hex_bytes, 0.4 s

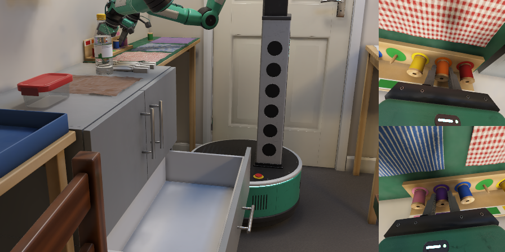R -340 286 2158, -46 88 7, -14 0 -99, 29. L -400 290 1934, -45 89 10, -22 0 -98, 29. Base. Camera 1127, 0 32 95, 100 0 0

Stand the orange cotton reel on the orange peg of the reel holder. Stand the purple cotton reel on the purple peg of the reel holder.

8037F98008008008009C98048018058008008009C6800800800
